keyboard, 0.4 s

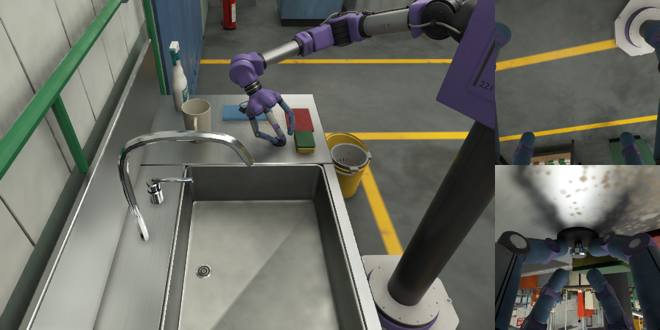R 129 788 1011, 53 75 -40, 85 -47 25, 41, tips 0 -30 178, 31 1 179, 0 31 179, -31 0 179. L 608 482 228, 0 100 0, -58 0 82, 195, tips 0 110 179, 110 0 179, 0 -110 179, -110 0 179. Camera 1674, 1 68 73, 100 -1 0

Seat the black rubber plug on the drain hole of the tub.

R> r4 x14 thumb 0 8 -1 index -4 0 0 middle 0 -7 0 ring 7 0 0
